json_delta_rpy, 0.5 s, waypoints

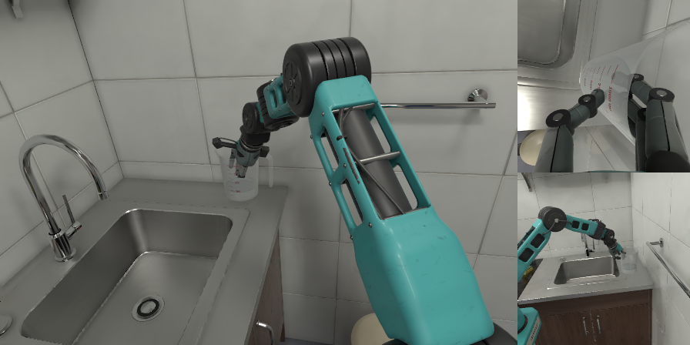R 416 -562 157, 44 -35 -83, 21 -85 48, 0, tips 0 -5 120, 19 15 123, 0 7 123, -19 7 122. Camera 145 223 604, 23 -84 -48, -97 -22 -8

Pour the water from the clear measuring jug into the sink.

{"arm": {"position": {"x": 8.5, "y": 21.7, "z": 7.6}, "rotation": {"roll": -2.2, "pitch": 6.3, "yaw": 7.2}, "thumb": {"thumb_x": 0.0, "thumb_y": 21.5, "thumb_z": -14.5}, "index": {"index_x": 0.0, "index_y": -13.2, "index_z": -5.4}, "middle": {"middle_x": 0.0, "middle_y": -13.7, "middle_z": -7.0}, "ring": {"ring_x": 0.0, "ring_y": -11.8, "ring_z": -5.1}}}
